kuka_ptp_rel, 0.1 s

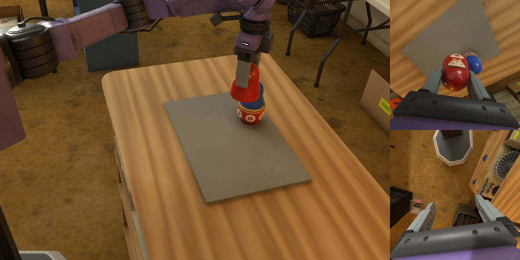R joints 151 26 62 113 -10 -93 95, 356 -47 254, 0 0 -100, 0 100 0, 94. L joints 105 95 97 85 -36 -144 63, 373 626 192, 0 -1 -100, -30 95 -1, 58. Torso joints 703. Base. Camera 871 -113 768, -50 57 -65, 72 69 4

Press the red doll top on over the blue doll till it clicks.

L: PTP_REL {A1 0.67, A2 -1.08, A3 0.17, A4 -4.20, A5 -1.21, A6 -0.73, A7 -2.89}
L: GRIP(48.5)
